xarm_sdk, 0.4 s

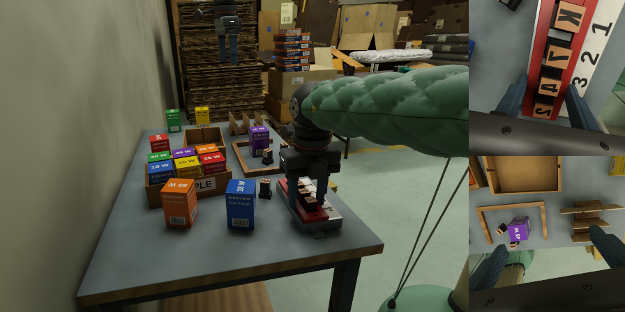R 616 -583 302, 0 0 -100, 0 -100 0, 110. L 592 -122 40, 0 0 -100, -99 14 0, 51. Camera 873 293 372, -26 -87 -41, -95 31 -5
right.set_servo_cartesian([615.8, -582.9, 301.8, -179.8, 0.1, 0.1])
right.set_gripper_position(850)
left.set_servo_cartesian([591.6, -122.1, 39.6, 180.0, 0.1, -98.3])
left.set_gripper_position(392)

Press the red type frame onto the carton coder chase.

right.set_servo_cartesian([615.8, -583.1, 301.6, -179.7, 0.1, 0.1])
left.set_servo_cartesian([591.5, -121.9, 42.2, 179.9, 0.1, -98.3])
left.set_gripper_position(508)
